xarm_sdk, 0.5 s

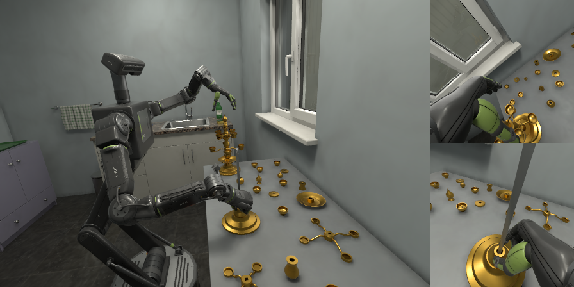R 508 -282 71, -4 46 -89, 100 7 0, 12, tips 15 28 124, 15 64 126, 7 45 63, -10 43 56, -22 42 51. L 505 149 424, 0 0 -100, -100 0 0, 96, tips 15 12 123, 21 -106 124, 4 -106 125, -13 -107 122, -28 -104 102. Base. Camera 408 -1028 572, 3 96 -28, 100 -5 -8
right.set_servo_cartesian([508.4, -281.7, 71.0, -179.7, -27.4, 93.9])
right.set_gripper_position(104)
right.move_thumb(15.2, 27.7, 124.2)
right.move_index(15.4, 64.2, 125.9)
right.move_middle(6.8, 44.6, 62.7)
right.move_ring(-10.1, 42.6, 55.9)
right.move_little(-21.9, 41.9, 50.8)
left.set_servo_cartesian([505.0, 149.5, 423.5, 179.9, 0.0, -90.0])
left.set_gripper_position(850)
left.move_thumb(15.1, 12.0, 123.1)
left.move_index(21.1, -105.6, 124.2)
left.move_middle(4.0, -106.2, 125.3)
left.move_ring(-12.5, -106.9, 121.5)
left.move_little(-28.1, -104.4, 102.2)
base.move(0.0, 0.0, 0.0)

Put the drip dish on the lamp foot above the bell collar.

right.set_servo_cartesian([508.2, -281.6, 70.5, -179.5, -27.4, 93.8])
right.set_gripper_position(280)
right.move_thumb(15.5, 15.1, 124.2)
right.move_index(15.4, 78.9, 124.9)
right.move_middle(6.3, 43.9, 70.0)
right.move_ring(-10.0, 40.1, 62.0)
right.move_little(-21.4, 39.7, 54.4)
left.set_servo_cartesian([505.3, 149.5, 423.4, 179.9, 0.0, -90.0])
